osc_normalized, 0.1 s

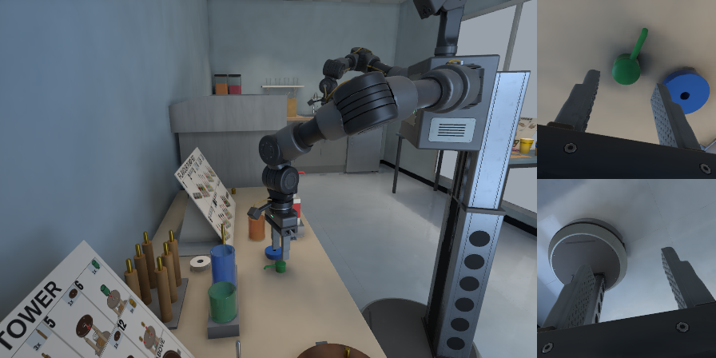R 452 -311 300, 0 0 -100, 14 -99 0, 64. L 497 465 65, 0 0 -100, 63 -78 0, 50. Base. Camera 331 1155 486, 26 -92 -29, -96 -27 -1

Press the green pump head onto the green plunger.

[0.000, 0.000, 0.000, 0.000, 0.000, 0.000, -0.17, -0.005, -0.002, -0.039, 0.000, 0.000, 0.000, 0.09, 0.000, 0.000, 0.000]
